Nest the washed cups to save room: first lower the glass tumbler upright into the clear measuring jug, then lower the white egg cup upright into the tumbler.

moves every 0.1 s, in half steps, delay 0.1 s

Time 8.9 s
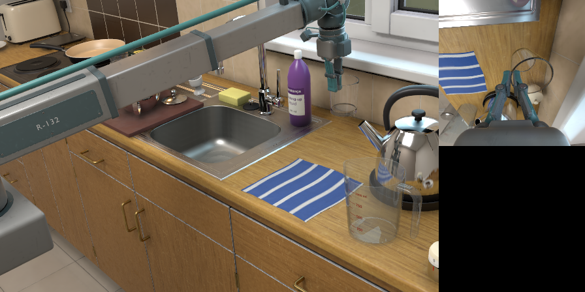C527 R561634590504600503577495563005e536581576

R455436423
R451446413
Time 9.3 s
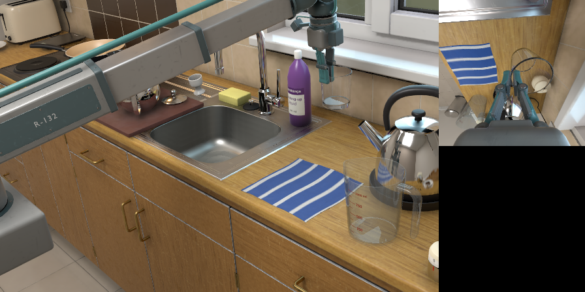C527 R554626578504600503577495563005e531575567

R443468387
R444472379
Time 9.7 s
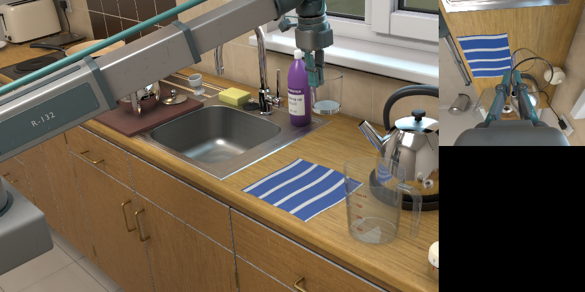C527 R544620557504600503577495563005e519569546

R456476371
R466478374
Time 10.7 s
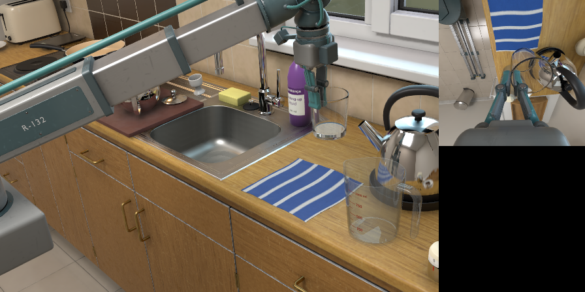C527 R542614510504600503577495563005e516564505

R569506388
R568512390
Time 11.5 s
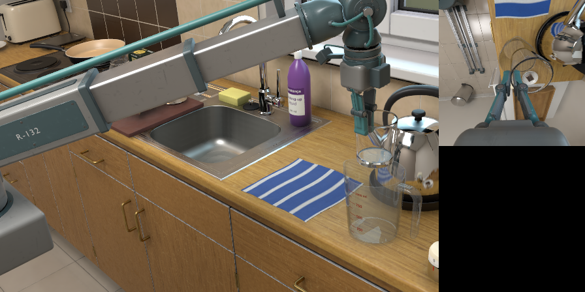C527 R557617486504600503577495563005e530567484

R501500498
hold
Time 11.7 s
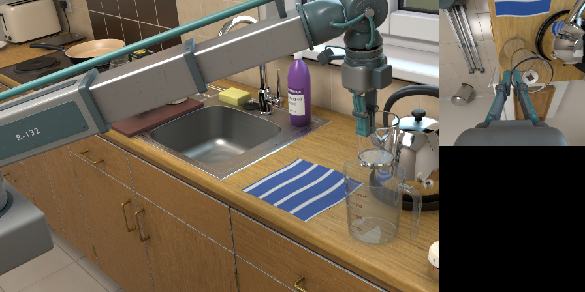C527 R557617485504600503577495563005e531567483

hold
R501514498
R501532494
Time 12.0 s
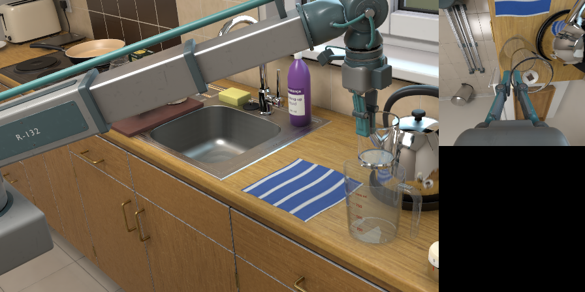C527 R557617485504600503577495563005e531567483

R501560492
R501582492
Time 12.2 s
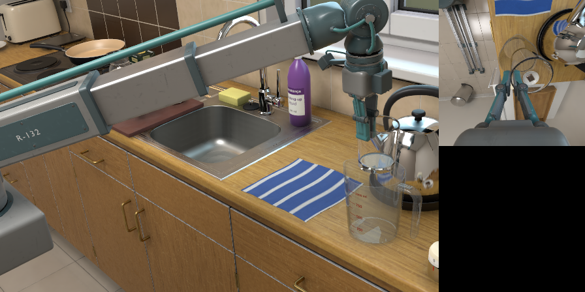C527 R557622484504600503577495563005e531571483

R501598494501500498500
R499608497
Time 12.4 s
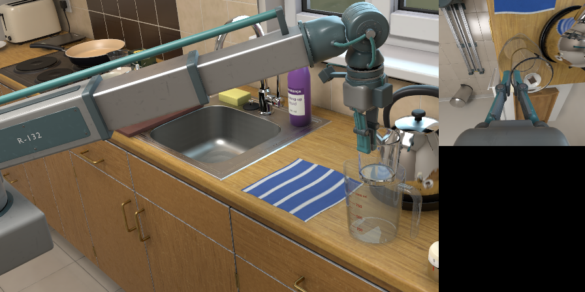C527 R558628484504600503577495563005e531574482

R498610499
R500608500
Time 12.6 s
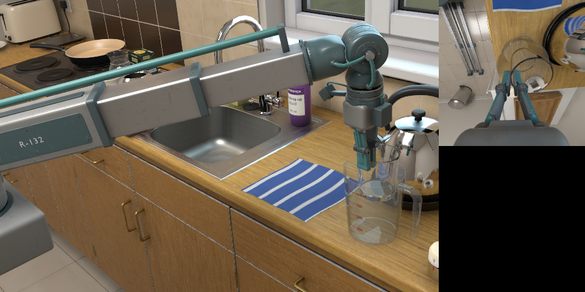C527 R558639483504600503577494563005e530586482

R500596500
R500580500
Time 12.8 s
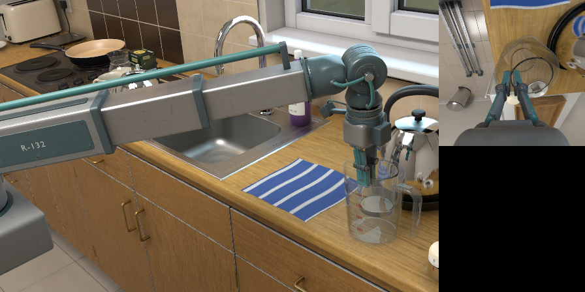C527 R558648483504600503577494563005e530594482

R498558499
R498540499
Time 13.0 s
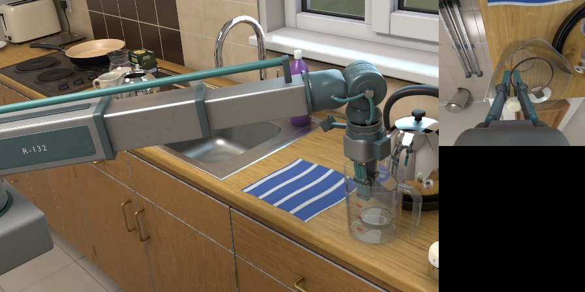C527 R558653483504600503577494563005e530597482

hold
R499508502
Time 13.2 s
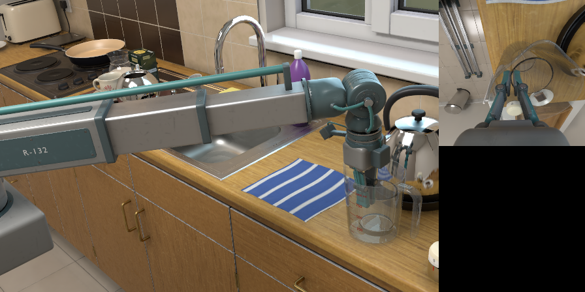C527 R558656483505600503577494563005e530600482

hold
hold
R502502501500500500510
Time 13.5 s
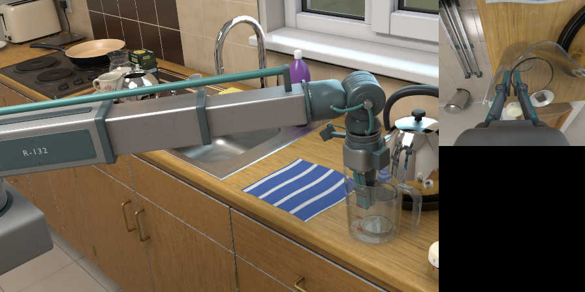C527 R557657483505600503577494563005e530601482

R502502501500500500505
hold
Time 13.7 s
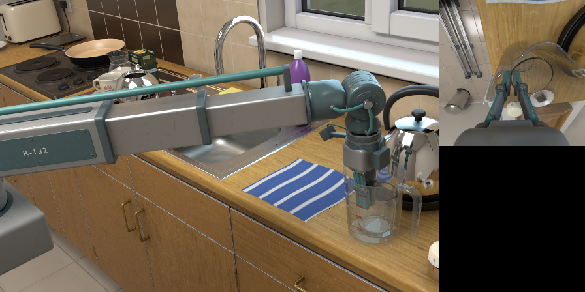C527 R557657483505600503577494563006e530601482

hold
hold
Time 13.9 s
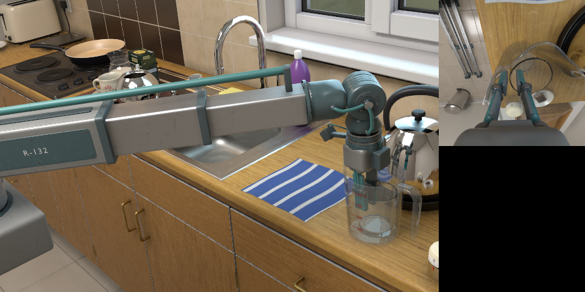C527 R558657484505600503577494563016e530601482

hold
hold
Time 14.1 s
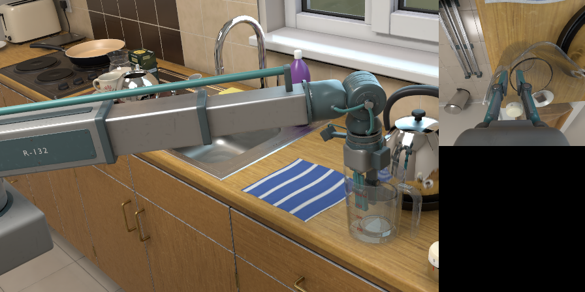C527 R558657484505600503577495563011e530601482

hold
R500482500
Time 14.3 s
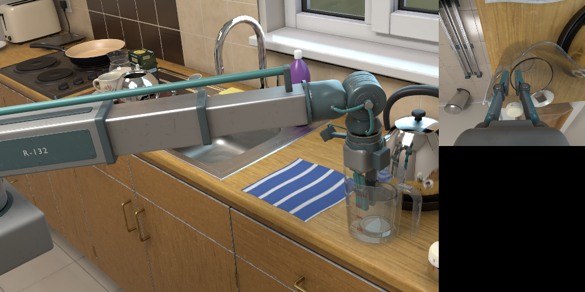C527 R558657484505600503577494563011e530601482

R500462500
R500430500
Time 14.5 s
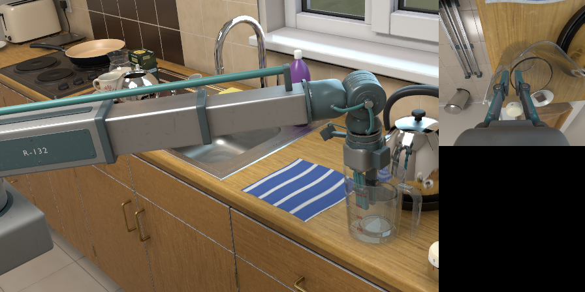C527 R558655484505600503577494563011e530599482

R499410502500500500515
R499402502
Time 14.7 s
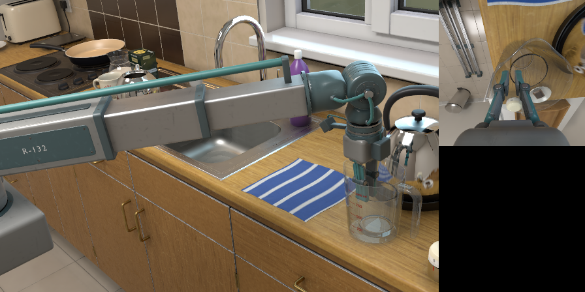C527 R558648484505600503577494563011e530593482

R495410507
R486424518502502501500
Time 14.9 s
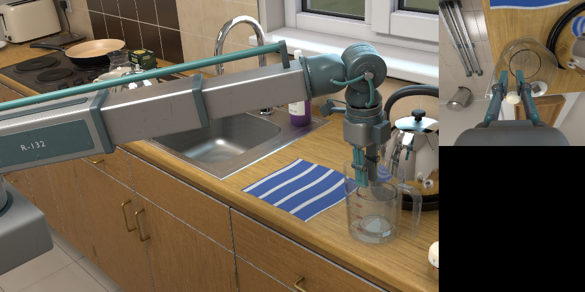C527 R557640484505600503577494563026e530587482

R477438533502504501500
R461452555502508501500
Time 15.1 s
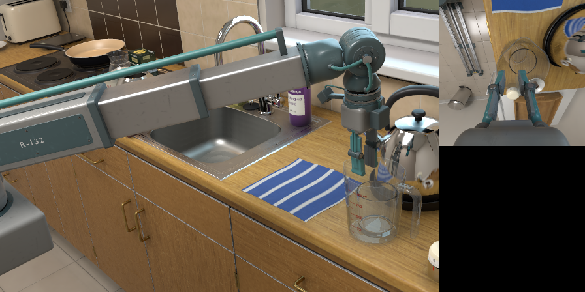C527 R557635485505600504578494563026e529584483

R448462573500512500500
R433474593503518499500
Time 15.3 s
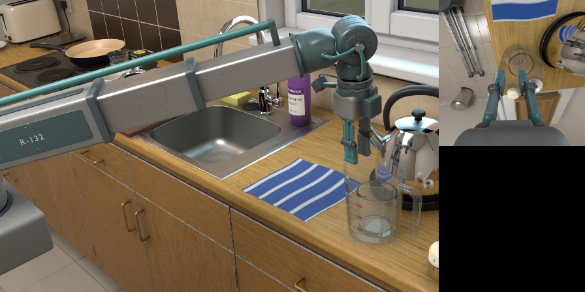C527 R552631491505600504580494560026e525579489

R422486608503522499500
R416496616504528500500
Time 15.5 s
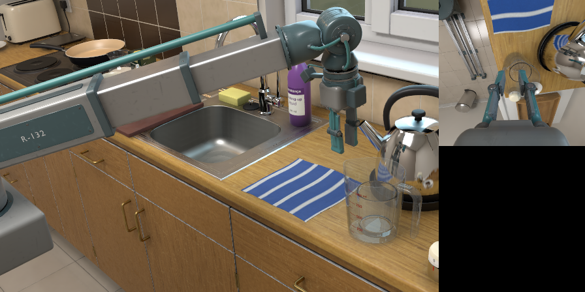C527 R548629498505600504582493557026e522578492

R415502618504530500500
R415506620504530500500
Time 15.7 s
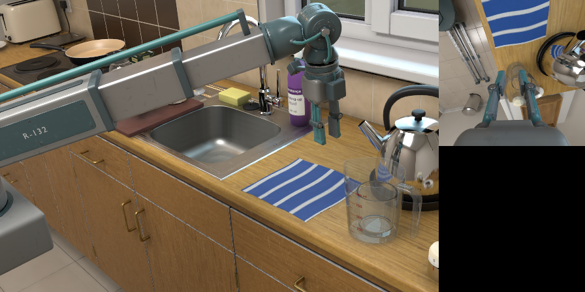C527 R541629507506600504586493550026e515577500

R415508620504530500500
R415508620504530500500
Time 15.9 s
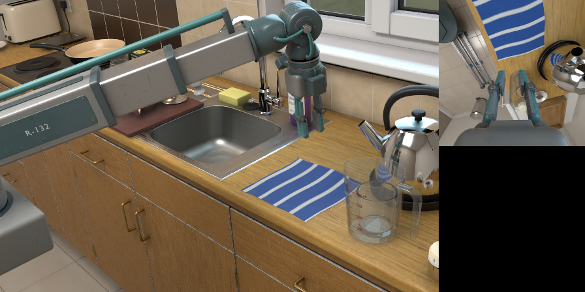C527 R534629517507600505590492542026e508578508

R415508620504530500500
R415508620505530498500
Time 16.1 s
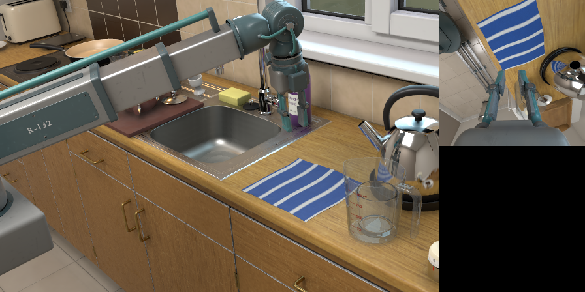C527 R527630527507600505594491534026e501579516

R415508620505530498500
R415508620505532498500
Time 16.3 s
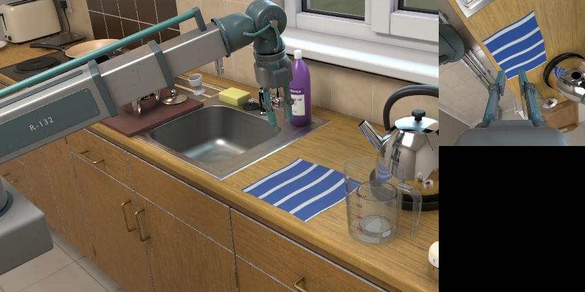C527 R520631537509599506596490526026e494579525

R415508620504532500500
R415510620506530501500
